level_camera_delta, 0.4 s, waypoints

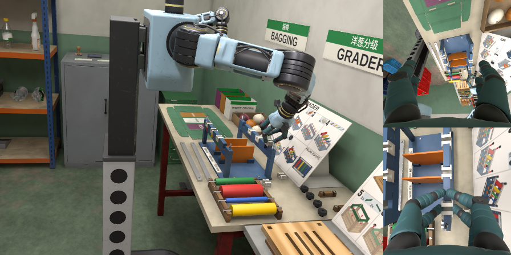R 346 468 1227, -21 88 42, 97 12 22, 0, tips 19 -10 128, 19 6 127, -19 16 130, -19 -15 130. L 149 260 1579, 0 92 -39, 100 0 -1, 112, tips 19 66 131, 19 -66 131, -19 -66 131, -19 66 131. Base. Camera 620, 3 35 94, 100 -10 0

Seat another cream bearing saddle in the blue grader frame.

R496504500499500484511t500493502i500509503m500499500r500501499 L500500500 B500500500
